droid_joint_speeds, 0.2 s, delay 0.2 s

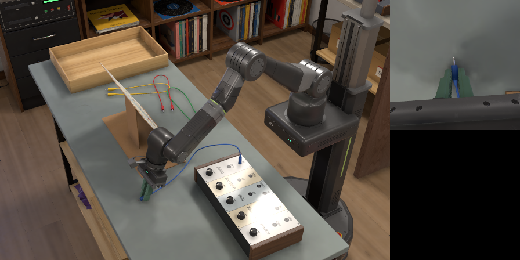R joints -10 66 52 -5 42 10, 807 59 875, 34 1 -94, 6 -100 2, 11. Torso joints 492. Base. Camera 1241 1156 2118, -39 -67 -63, -87 50 0

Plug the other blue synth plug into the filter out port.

[-0.02, -0.06, 0.00, -0.03, 0.05, -0.01, 1.00, 0.000, 0.000, 0.000, 0.00]
